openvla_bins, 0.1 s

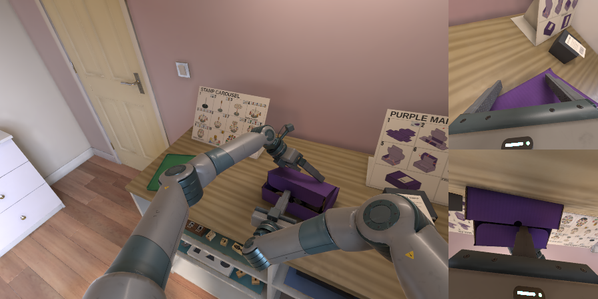R 219 159 842, 49 -47 73, -87 -23 43, 0. L 324 95 924, 75 54 38, 36 16 -92, 120. Base. Camera 755, -10 -78 -62

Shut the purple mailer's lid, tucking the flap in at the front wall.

128 128 128 128 128 128 1 128 128 128 128 128 128 240 128 128 128
